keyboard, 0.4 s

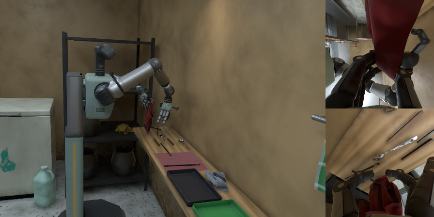R 54 563 2001, -7 100 2, -35 -1 -94, 23, tips 0 -21 128, 23 102 130, 0 20 131, -23 101 131. L -75 460 2062, 29 30 -91, 96 -4 29, 0, tips 0 4 144, 23 3 145, 0 -11 150, -23 1 145. Base. Camera 691, 1 23 97, 100 -6 0

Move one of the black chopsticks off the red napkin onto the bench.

R> a8 f5 w13 q14 j1 thumb 0 -1 0 middle 0 1 0
